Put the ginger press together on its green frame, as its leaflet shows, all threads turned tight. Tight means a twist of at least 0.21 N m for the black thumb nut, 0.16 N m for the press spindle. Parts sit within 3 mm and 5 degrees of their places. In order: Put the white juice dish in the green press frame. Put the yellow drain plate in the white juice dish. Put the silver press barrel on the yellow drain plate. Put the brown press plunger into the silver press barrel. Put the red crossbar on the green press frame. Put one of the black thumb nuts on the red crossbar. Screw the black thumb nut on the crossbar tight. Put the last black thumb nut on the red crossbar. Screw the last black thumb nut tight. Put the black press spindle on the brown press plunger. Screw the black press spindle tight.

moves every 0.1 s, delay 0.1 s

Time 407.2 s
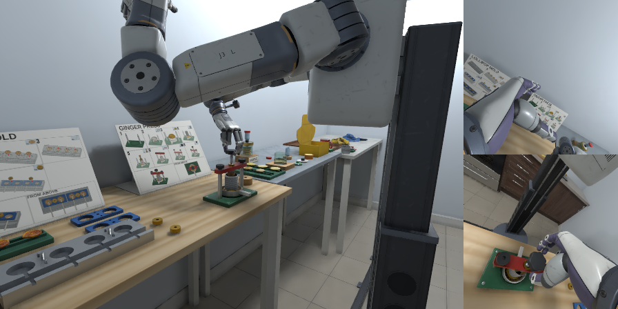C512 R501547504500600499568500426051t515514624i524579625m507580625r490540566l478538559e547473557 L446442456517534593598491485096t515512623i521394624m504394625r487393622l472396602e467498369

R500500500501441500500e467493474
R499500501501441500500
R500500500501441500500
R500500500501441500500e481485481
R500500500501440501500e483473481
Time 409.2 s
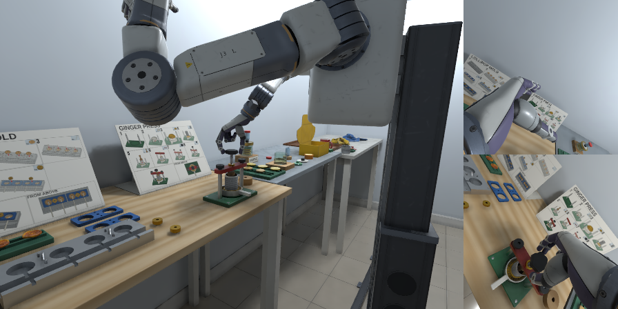C512 R501547504502600500400502506048t516515624i524578625m507578625r490540566l478539559e566462566 L446442456517534593598491485096t515512623i521394624m504394625r487393622l472396602e467498369

R497499501499476501500t499504500i500495500m499500500
R498499501t499500500i500501500m500501500
Rt500509499i499497500m500496499r500500499l501500499
Rt501520496i499493499m500490498r500500497l501500497
Rt502526493i499488497m500487496
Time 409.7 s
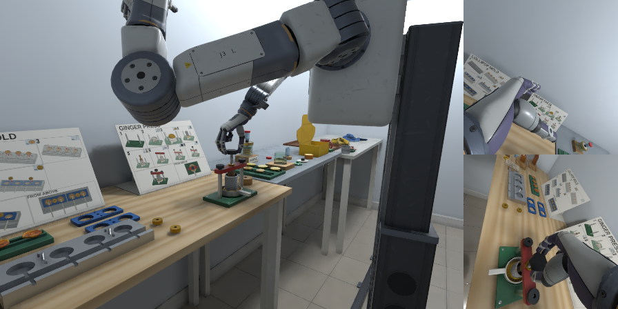C512 R501547504501600500406501465041t515519625i524573625m506575625r490540566l479539559e570455566 L446442455517534593598491485096t515512623i521394624m504394625r487393622l472396602e467498369

Rr500500497l501500497
R499501500500514500500t501526493i498487497m500486496r500500497e500510502
R499500500500535500500i498488498r500500497l501501498
R499500500500552500500m499487497r500500497l500500498
R499500501500559500500r500500497l500500498e465528491
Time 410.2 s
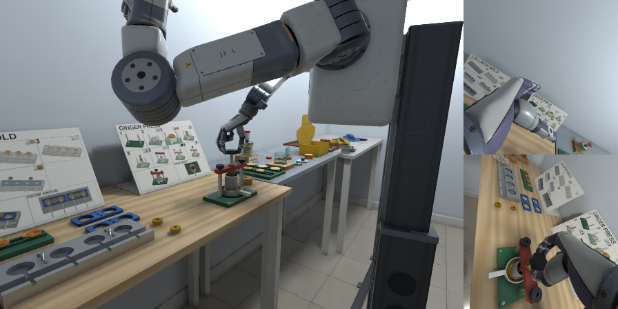C512 R501547504501600500401501483037t515520624i524571625m507573625r490540561l479539555e570459567 L446442456517534593598491485096t515512623i521394624m504394625r487393622l472396602e467498369

R499501501500559500500
R499501500501559500500m500487496r500501498l500501498
R500501500501559499500e448521473
R500501500501559499500e452518471
R501501500501559499500t503526493r499501499l500501499e455501470
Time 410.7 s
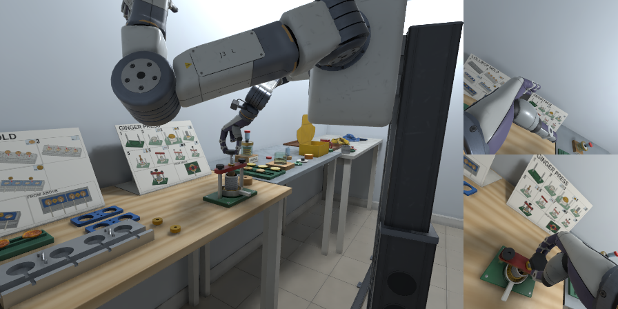C512 R501547504500600499431501572037t515520624i524571625m506573625r491541558l479540552e550472559 L446442456517534593598491485096t515512623i521394624m504394625r487393622l472396602e467498369

R501501500501559499500e455482467
R501501499500559498500e461467466 Le500500499
R501501499500560498500r500501499l500501500e469467469
R501500499500560499500e480481478
R501500499500560500500
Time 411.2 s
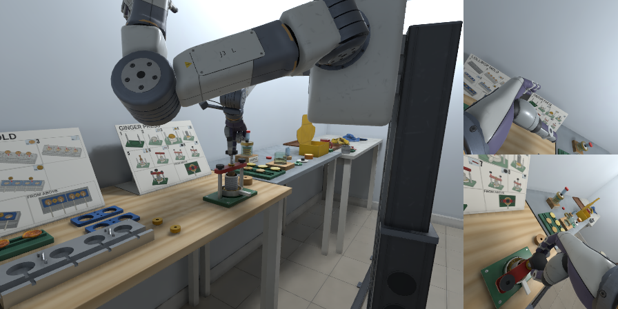C512 R501547505500600500520500598037t515521624i524572626m506574625r490542556l478541551e531464543 L446442456517534593598491485096t515512623i521394624m504394625r487393622l472396602e467498368

R501501499499560500500e500510501
R501501498499560500500
R500500498499559500500
R500500498499560500500
R500501498499559500500
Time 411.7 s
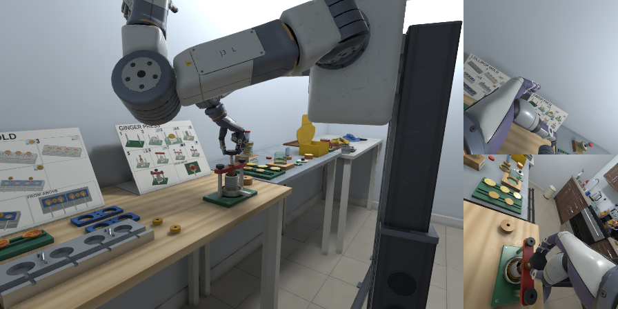C512 R501547505500600501596500529037t517521624i524572626m506574625r490542556l478542551e532469544 L446442456517534593598491485096t515512623i521394624m504394625r487393622l472396602e467497368

R500501498499560500500
R500500498499560500500
R499500498499560501500
R499501498499560501500
R499501498499560501500
